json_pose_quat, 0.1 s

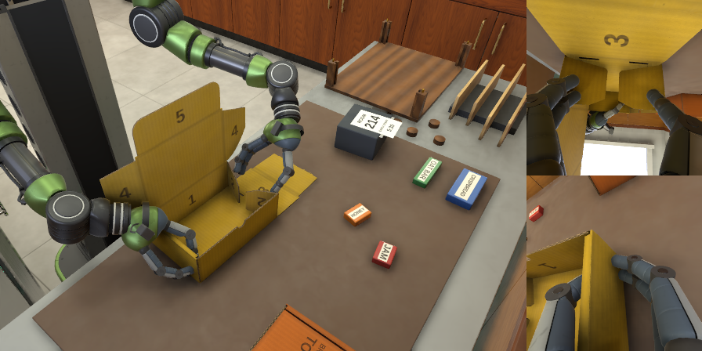R 549 -50 49, 71 31 -64, 12 -94 -33, 6, tips 0 -15 144, 12 5 143, -12 12 146. L 473 196 76, 8 -74 -66, 99 11 0, 88, tips 0 53 146, 12 -53 147, -12 -52 147. Base. Camera 995 -258 733, -54 49 -68, 67 74 0
{"right": {"position": [0.549, -0.050, 0.049], "rotation": [0.175, -0.904, 0.012, -0.389], "gripper": 0.006, "thumb": [0.000, -0.015, 0.144], "index": [0.012, 0.005, 0.143], "middle": [-0.012, 0.012, 0.146]}, "left": {"position": [0.473, 0.196, 0.076], "rotation": [0.306, 0.609, 0.679, -0.273], "gripper": 0.088, "thumb": [0.000, 0.053, 0.146], "index": [0.012, -0.053, 0.147], "middle": [-0.012, -0.052, 0.147]}, "base": [0.000, 0.000, 0.000]}

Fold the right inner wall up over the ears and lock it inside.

{"right": {"gripper": 0.000, "thumb": [0.000, -0.003, 0.139], "index": [0.012, -0.008, 0.137], "middle": [-0.012, 0.005, 0.144]}, "left": {"position": [0.470, 0.223, 0.078], "rotation": [0.304, 0.610, 0.679, -0.273], "gripper": 0.094, "thumb": [0.000, 0.059, 0.145], "index": [0.012, -0.058, 0.146], "middle": [-0.012, -0.057, 0.146]}}
